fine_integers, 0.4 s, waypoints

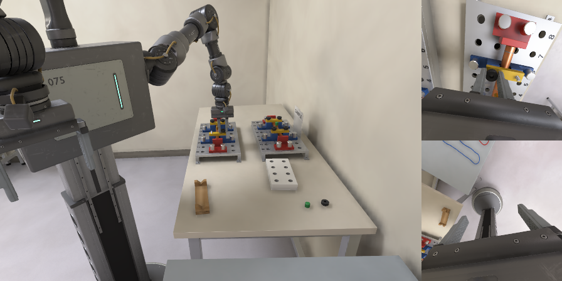R 353 -159 390, 0 0 -100, 0 -100 0, 110. L 1 633 111, 0 0 -100, -74 -68 0, 24. Camera 801 -205 611, -66 61 -43, 70 71 -6
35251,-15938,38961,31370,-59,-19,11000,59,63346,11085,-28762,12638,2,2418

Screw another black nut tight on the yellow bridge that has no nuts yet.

35229,-15970,38962,31371,-68,-19,11000,4,63326,11038,-31221,3571,-5,3918
